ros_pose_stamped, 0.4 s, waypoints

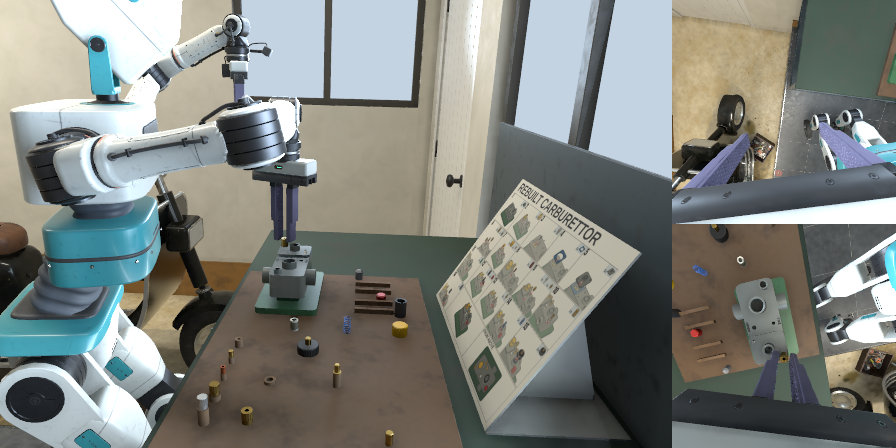R 410 -66 121, 0 0 -100, -80 60 0, 20. L 336 414 318, 0 0 -100, 0 -100 0, 128. Base. Camera 293 -1062 455, 21 93 -29, 98 -22 2
right_pose: {position: {x: 0.4099, y: -0.0663, z: 0.1207}, orientation: {x: -0.448, y: 0.894, z: 0.002, w: 0.001}}
right_gripper: {position: 0.0196}
left_pose: {position: {x: 0.3364, y: 0.4136, z: 0.3176}, orientation: {x: 1.000, y: 0.000, z: 0.000, w: 0.000}}
left_gripper: {position: 0.1280}
base: {forward: 0.0000, left: 0.0000, turn_left: 0.000}

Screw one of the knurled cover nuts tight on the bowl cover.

right_pose: {position: {x: 0.4096, y: -0.0661, z: 0.1206}, orientation: {x: -0.446, y: 0.895, z: 0.001, w: 0.001}}
right_gripper: {position: 0.0000}
left_pose: {position: {x: 0.3365, y: 0.4134, z: 0.3178}, orientation: {x: 1.000, y: 0.000, z: 0.000, w: 0.000}}
